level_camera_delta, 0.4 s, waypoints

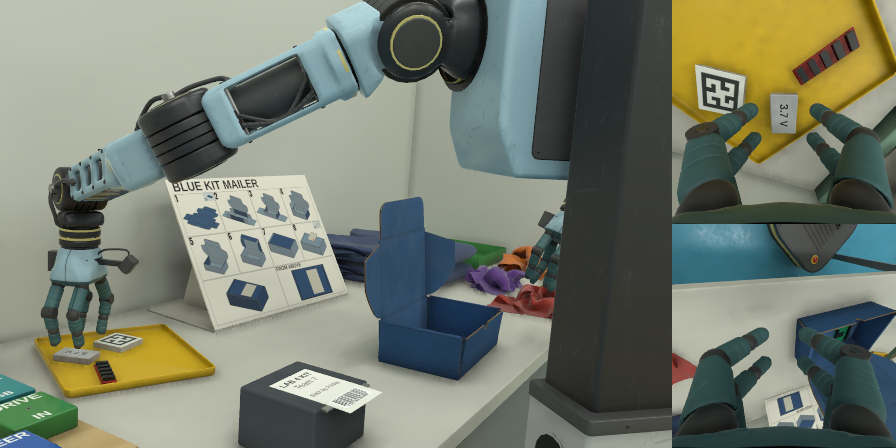R 411 269 1266, -41 90 -15, -47 -34 -82, 30, tips 19 -23 131, 19 23 131, -19 23 131, -19 -23 131. L -376 342 1009, 0 100 -1, -14 -1 -99, 53, tips 19 34 131, 19 -35 131, -19 -34 131, -19 35 131. Base. Camera 392, 1 15 99, 100 -6 0

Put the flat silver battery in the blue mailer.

R500500500500500500501t500500500i500501500m500500500r500499500 L500532501500500501492t500499500i500502500m500500500r500498500 B500500500
